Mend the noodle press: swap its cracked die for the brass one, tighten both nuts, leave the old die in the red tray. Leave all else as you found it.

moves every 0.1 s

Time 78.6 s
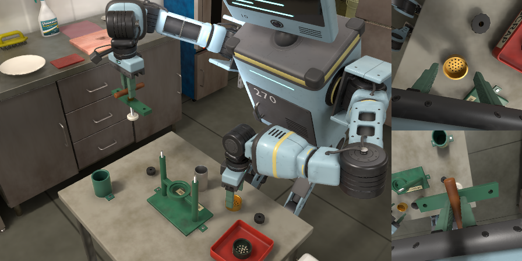C537 R449641483500600500431500572015e453608558 L528703439500600500455500411070e589634394

L500508501
L500515501
L500517501
L501515501
L500509501
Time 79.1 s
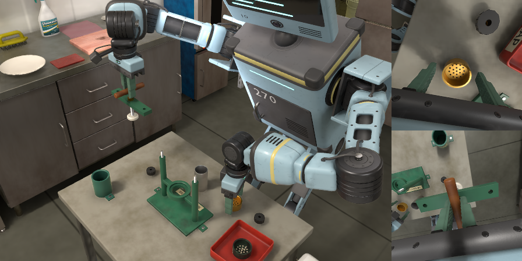C537 R449641483500600500431500572015e453608558 L528711439500600500455500411077e588638394

hold
L500500500
hold
L500500500500500501460
L500500500500500501460
L501500500500500500460
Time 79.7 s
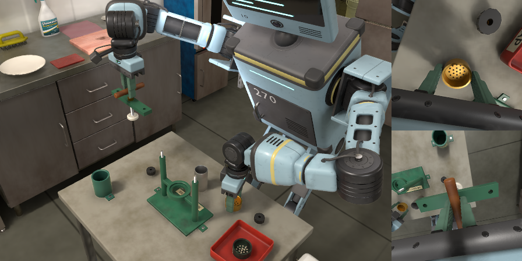C537 R449641483500600500431500572015e453608558 L528711439499600500455500411051e588638394

L500500500500500500460
L500500500500500500490
L500500500500500500490
L500498500500500500490
L500491500
L498481500
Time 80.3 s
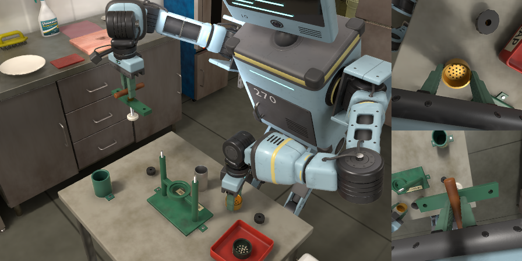C537 R449642483500600500431500572015e453608558 L528709439500600500455500411051e588638394

L489470501
L478463502e484478507
L468464503
L462468503
L459471503
